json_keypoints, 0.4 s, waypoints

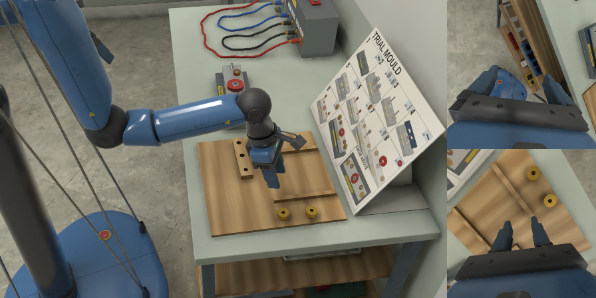R 485 -373 74, 24 -14 -96, -68 -73 -7, 40. L 200 234 124, 49 7 -87, 55 -80 24, 94. Base. Camera 34 -1085 968, 29 66 -69, 92 -40 0
{"right": {"points": [456.2, -356.2, 189.6, 505.8, -350.9, 76.4, 465.0, -394.7, 72.4]}, "left": {"points": [141.3, 224.7, 228.0, 231.3, 188.0, 137.4, 168.5, 279.1, 109.9]}, "base": [0.0, 0.0, 0.000]}

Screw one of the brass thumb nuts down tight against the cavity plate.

{"right": {"points": [469.2, -449.5, 172.4, 493.8, -432.2, 52.4, 444.9, -466.9, 52.4]}, "left": {"points": [141.5, 224.4, 228.3, 231.4, 187.8, 137.6, 168.6, 278.9, 110.2]}, "base": [-0.1, -0.2, 0.000]}
